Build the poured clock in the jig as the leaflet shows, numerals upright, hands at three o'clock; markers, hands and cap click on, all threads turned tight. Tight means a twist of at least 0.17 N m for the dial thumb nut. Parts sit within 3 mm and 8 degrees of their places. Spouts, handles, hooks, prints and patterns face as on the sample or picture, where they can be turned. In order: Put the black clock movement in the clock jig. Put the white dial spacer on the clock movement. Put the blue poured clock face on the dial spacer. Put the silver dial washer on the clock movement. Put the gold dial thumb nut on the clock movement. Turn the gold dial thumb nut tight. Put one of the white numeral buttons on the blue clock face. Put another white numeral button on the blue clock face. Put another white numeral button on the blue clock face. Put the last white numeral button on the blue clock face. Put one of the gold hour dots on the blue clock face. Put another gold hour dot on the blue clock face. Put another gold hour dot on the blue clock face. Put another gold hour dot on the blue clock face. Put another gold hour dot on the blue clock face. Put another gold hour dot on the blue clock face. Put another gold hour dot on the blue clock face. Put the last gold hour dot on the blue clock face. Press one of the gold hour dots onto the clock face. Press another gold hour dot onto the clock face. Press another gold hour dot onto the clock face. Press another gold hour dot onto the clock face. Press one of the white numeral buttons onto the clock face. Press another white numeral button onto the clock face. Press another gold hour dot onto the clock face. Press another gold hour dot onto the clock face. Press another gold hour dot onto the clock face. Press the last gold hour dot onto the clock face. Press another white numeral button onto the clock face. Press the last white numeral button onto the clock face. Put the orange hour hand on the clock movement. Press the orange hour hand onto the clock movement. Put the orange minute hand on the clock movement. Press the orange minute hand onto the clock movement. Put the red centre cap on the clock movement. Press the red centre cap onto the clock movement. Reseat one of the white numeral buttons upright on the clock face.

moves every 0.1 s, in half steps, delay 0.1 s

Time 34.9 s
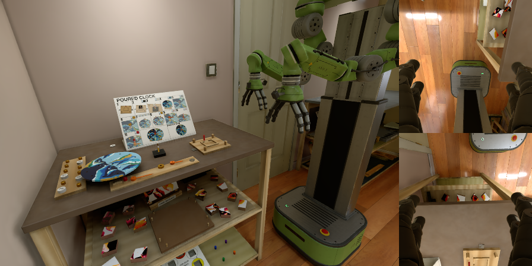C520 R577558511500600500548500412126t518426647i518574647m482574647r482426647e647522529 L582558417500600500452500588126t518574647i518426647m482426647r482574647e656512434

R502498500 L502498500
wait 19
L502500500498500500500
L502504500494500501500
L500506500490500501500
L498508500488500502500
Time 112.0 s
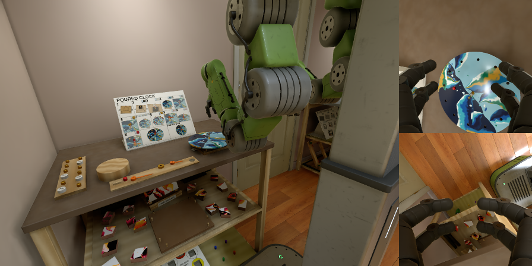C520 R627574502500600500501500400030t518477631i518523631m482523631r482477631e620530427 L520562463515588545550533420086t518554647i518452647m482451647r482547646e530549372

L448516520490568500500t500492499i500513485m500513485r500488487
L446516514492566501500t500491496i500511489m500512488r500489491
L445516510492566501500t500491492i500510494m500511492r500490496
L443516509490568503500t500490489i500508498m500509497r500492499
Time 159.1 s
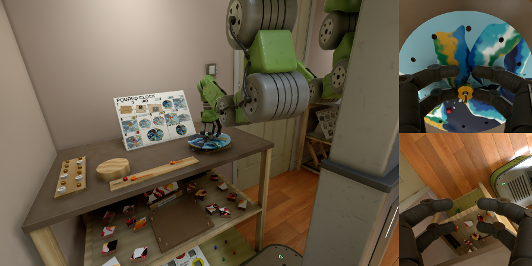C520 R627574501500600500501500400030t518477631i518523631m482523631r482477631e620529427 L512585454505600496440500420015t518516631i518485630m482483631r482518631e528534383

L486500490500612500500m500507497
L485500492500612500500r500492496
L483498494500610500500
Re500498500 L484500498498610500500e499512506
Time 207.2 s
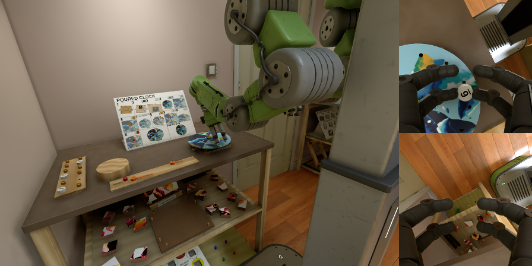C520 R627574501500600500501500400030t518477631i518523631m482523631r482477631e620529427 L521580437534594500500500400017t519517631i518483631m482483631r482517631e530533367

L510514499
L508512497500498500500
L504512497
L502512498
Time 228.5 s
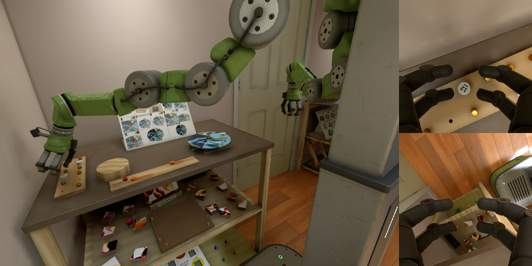C520 R627574501500600500501500400030t518477631i518523631m482523631r482477631e620530427 L364583392457590495488500599032t519524631i518476631m482476630r482524630e465514377

hold
hold
hold
hold
L504498501
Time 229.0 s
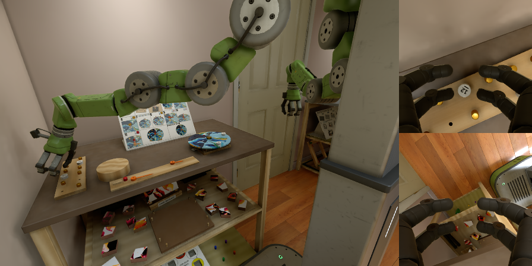C520 R627574501500600500501500400030t518477631i518523631m482523631r482477631e620530427 L364583392456590495488500599032t519524631i518476631m482476630r482524630e465514377

hold
hold
L504496499
hold
hold
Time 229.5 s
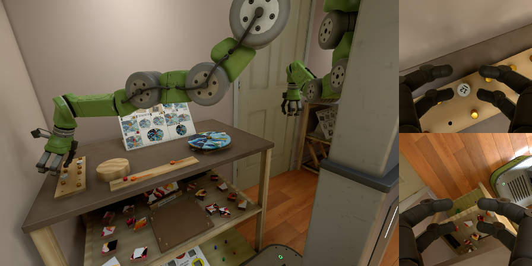C520 R627574501500600500501500400030t518477631i518523631m482523631r482477631e620530427 L364583392456590495488500599032t519524631i518476631m482476630r482524630e465514377

L504508497
L506520497
L504524497
L502520498
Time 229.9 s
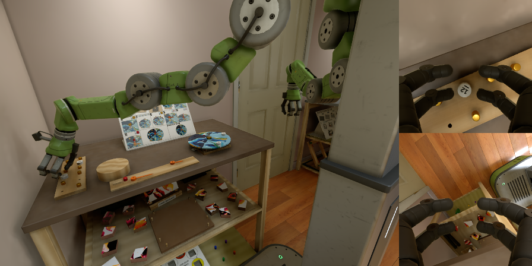C520 R627574501500600500501500400030t518477631i518523631m482523631r482477631e620530427 L364586392456590495488500599032t519524631i518476631m482476630r482524630e465515377

L502518498
L504518499t500498500i500503500m500502501r500498501
Lt500495500i500505500m500505501r500495501
Li500505500m500505500r500495500
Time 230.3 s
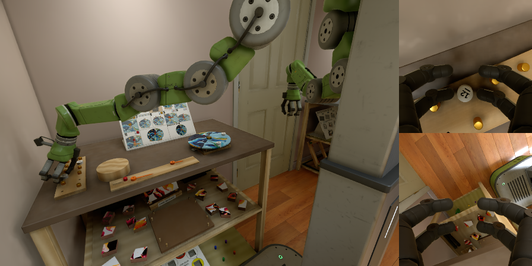C520 R627574501500600500501500400030t518477631i518523631m482523631r482477631e620530427 L364590392456590495488500599030t519523631i518477631m482477630r482523630e465516377

L504500499i500505500m500505500r500495500
Lt500498500i500504500m500504500r500496500
Lt500498500r500497500
Lt500500499i500503498m500503498r500497498
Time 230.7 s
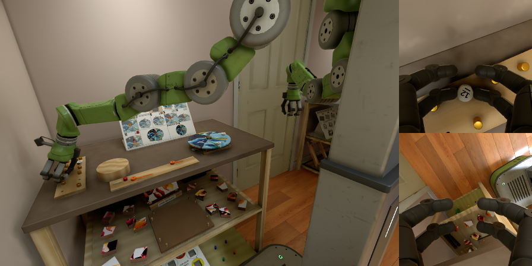C520 R627574501500600500501500400030t518477631i518523631m482523631r482477631e620530427 L364590392456590495488500599019t519518631i518483631m482482631r482518631e465516377

Lt500496496i500510494m500511494r500489494
L502498500t500491494i500517490m500518490r500482490
L502486500498498500500m500518490r500483490
L502468500t500496498i500507497m500515492r500485492
L504448499500500500500t500506505i500487508m500500502r500500502
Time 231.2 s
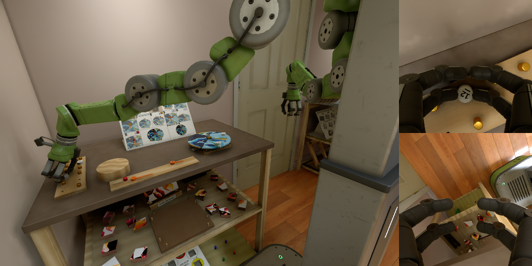C520 R627574501500600500501500400030t518477631i518523631m482523631r482477631e620530427 L364590392457590494487500599000t519511626i518497623m482483629r482517629e465516377

L509434503500506500500
L527442520500524500500
L550460539500544500500
L568480550500556500500r500498499
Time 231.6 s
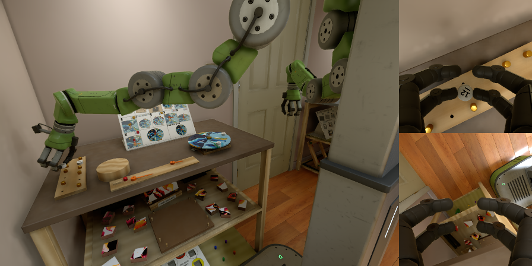C520 R627574501500600500501500400030t518477631i518523631m482523631r482477631e620530427 L365579393456590496491500600013t519516630i518487630m482482632r482518632e469515377

L576494559500564500500m500502499
L578502563500568500500
L580502561502568500500r500497499
L580504559502568498500m500503499
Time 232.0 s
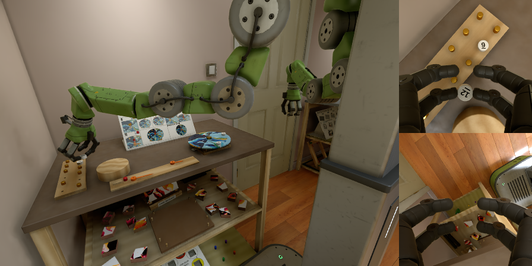C520 R627574501500600500501500400030t518477631i518523631m482523631r482477631e620530427 L382576407459590517539501592017t519517631i518484631m482482632r482518631e482522375

L582504561502568498500m500503498
L584504560502568500500r500497498
L586504558500568500500
L587504556500568498500
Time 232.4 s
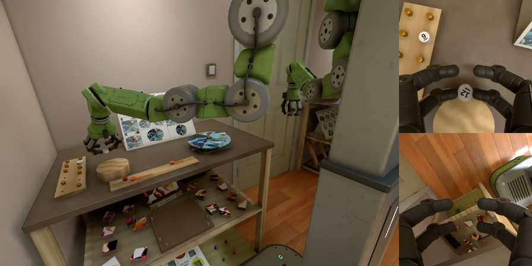C520 R627574501500600500501500400030t518477631i518523631m482523631r482477631e620530427 L397577419470589533575501567017t519517631i518484631m482482631r482518631e490525374

L589504555502568498500
L591504551502568498500m500503499
L593506551500568498500r500497498
L593506551500568498500m500504498
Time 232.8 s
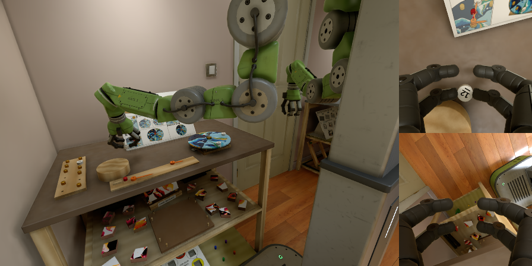C520 R627574501500600500501500400030t518477631i518523631m482523631r482477631e620530427 L419577433492590544599501517017t519517631i518484631m482482631r482517631e495526376

L594506549500568498500r500496498
L594506547500570498500r500496499
L594506547500570498500
L592504545500568498500
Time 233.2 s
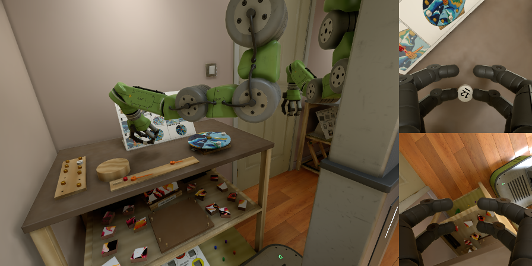C520 R627574501500600500501500400030t518477631i518523631m482523631r482477631e620530427 L439579443514590541594501467017t519517631i518484631m482483630r482517630e498526380

L589504543500568498500m500504499
L587504544500568498500
L585502544500568498500m500505499
L583500542500566498500
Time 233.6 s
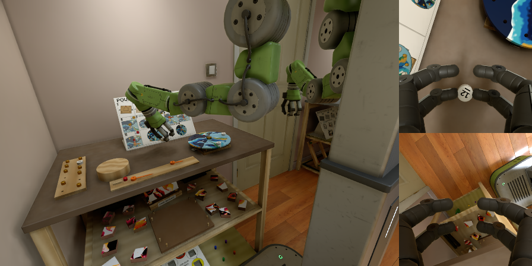C520 R627574501500600500501500400030t518477631i518523631m482523631r482477631e620530427 L459580453532590529566500425017t519517631i518484631m482483631r482517631e499524387

L581500540500566498500m500505498
L579498541500566500500r500495498
L577498539500566500500
L575496539500566500500
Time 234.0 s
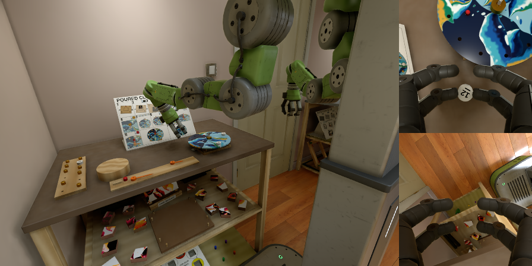C520 R627574501500600500501500400030t518477631i518523631m482523631r482477631e620530427 L476580462542590509521500402017t519517631i518484631m482483631r482517631e501521398

L573496540500566500500
L571498540500564498500
L566498537502560498500
L551496529502548500500
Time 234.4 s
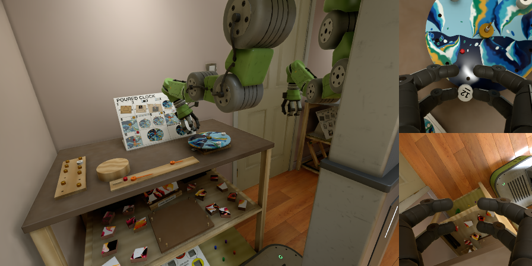C520 R627574501500600500501500400030t518477631i518523631m482523631r482477631e620530427 L492580470542590487472499404017t519517631i518484631m482483631r482517631e504516411

L533496517500532500500m500505497r500494498
L517498508500516500500
hold
hold
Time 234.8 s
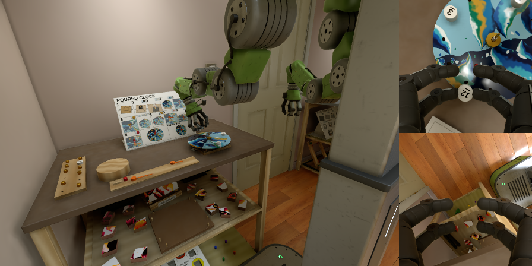C520 R627574502500600500501500400030t518477631i518523631m482523631r482477631e620530427 L500579475537590476448499415017t519517631i518484631m482483631r482517631e508514419

Lr500494497
hold
hold
L499498496
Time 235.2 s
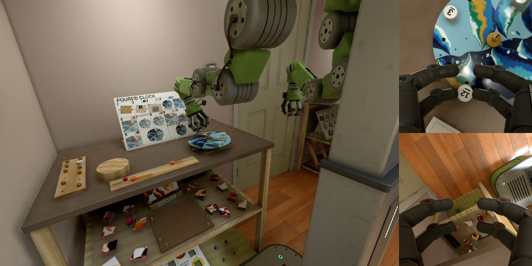C520 R627574501500600500501500400030t518477631i518523631m482523631r482477631e620530427 L500580475537590477448500415017t519517631i518484631m482483630r482517631e508514419

L497500494
hold
Lm500506498
hold
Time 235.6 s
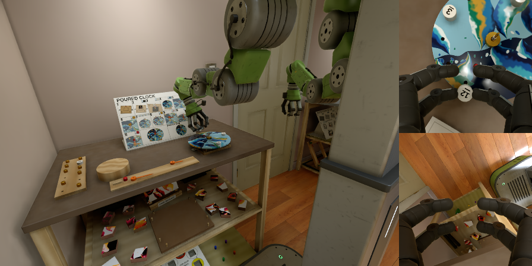C520 R627574501500600500501500400030t518477631i518523631m482523631r482477631e620530427 L500580475537590477448500415017t519517631i518484631m482483630r482517631e507514419

hold
L507502493500504500500
L512508488502506500500
L512512488502506500500
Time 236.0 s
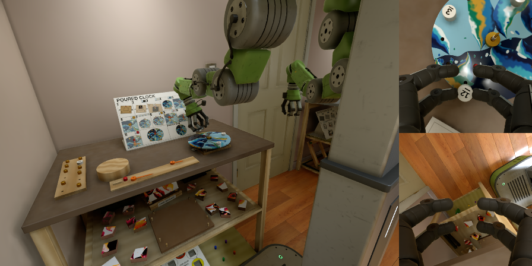C520 R627574501500600500501500400030t518477631i518523631m482523631r482477631e620530427 L500580474537590476447500415017t519517631i518484631m482483631r482517631e508515419

L507512491500504500500
L503512493
L501512496
hold
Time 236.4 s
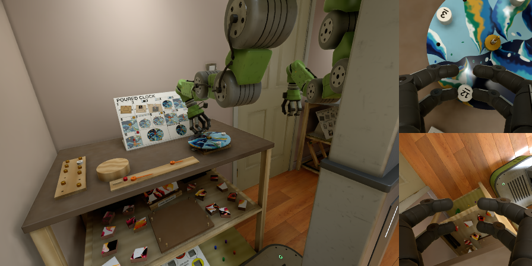C520 R627574501500600500501500400030t518477631i518523631m482523631r482477631e620530427 L502583473536590476444500417017t519517631i518484631m482483631r482517631e509517417

L500502498
hold
Lm500507497
Lt500503500i500497500m500504498r500497498
Lt500507500i500492500m500498498r500503498
